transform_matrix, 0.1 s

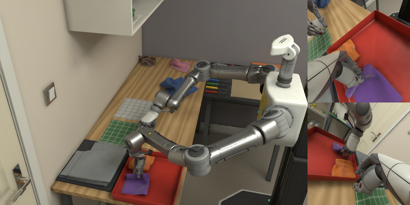R 712 108 112, 9 15 -99, 48 86 17, 27, tips 15 29 134, 25 72 135, 6 72 135, -11 73 132. L 694 331 33, 0 42 -91, 0 91 42, 0, tips 17 -40 135, 24 -55 136, 5 -54 136, -11 -52 131. Base. Camera 328 1439 1195, 21 -82 -53, -97 -25 0
right matrix: -0.874 0.478 0.086 0.712 0.486 0.862 0.147 0.108 -0.003 0.170 -0.985 0.112; gripper: 0.027; thumb: 0.015 0.029 0.134; index: 0.025 0.072 0.135; middle: 0.006 0.072 0.135; ring: -0.011 0.073 0.132
left matrix: -1.000 0.002 0.003 0.694 0.003 0.906 0.423 0.331 -0.001 0.423 -0.906 0.033; gripper: 0.000; thumb: 0.017 -0.040 0.135; index: 0.024 -0.055 0.136; middle: 0.005 -0.054 0.136; ring: -0.011 -0.052 0.131
base: 0.000 0.000 0.000

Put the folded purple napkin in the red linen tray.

right matrix: -0.874 0.478 0.086 0.713 0.486 0.862 0.147 0.109 -0.003 0.170 -0.985 0.112; gripper: 0.028; index: 0.024 0.073 0.135; middle: 0.006 0.072 0.136
left matrix: -1.000 0.002 0.004 0.694 0.003 0.906 0.422 0.329 -0.002 0.422 -0.906 0.030; thumb: 0.020 -0.071 0.121; index: 0.021 -0.036 0.128; middle: 0.005 -0.044 0.131
